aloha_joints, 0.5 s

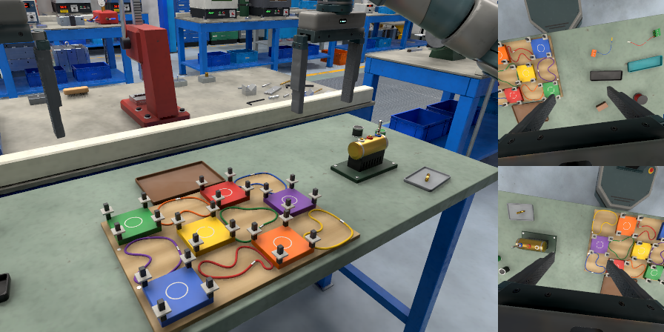R joints 84 49 -60 93 -93 115 -138, 623 -366 209, 0 0 -100, 0 100 0, 128. L joints 89 27 -64 83 86 -115 55, 672 179 231, 0 0 -100, 0 100 0, 128. Torso joints 635. Camera 137 150 415, 73 -51 -46, -56 -83 2
[1.559, 0.478, -1.118, 1.455, 1.501, -2.012, 0.960, 1.00, 1.473, 0.862, -1.056, 1.628, -1.617, 2.012, -2.403, 1.00, 0.635]

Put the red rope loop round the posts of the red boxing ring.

[1.566, 0.475, -1.117, 1.447, 1.504, -2.018, 0.957, 1.00, 1.500, 0.857, -1.108, 1.671, -1.578, 1.981, -2.285, 0.43, 0.631]
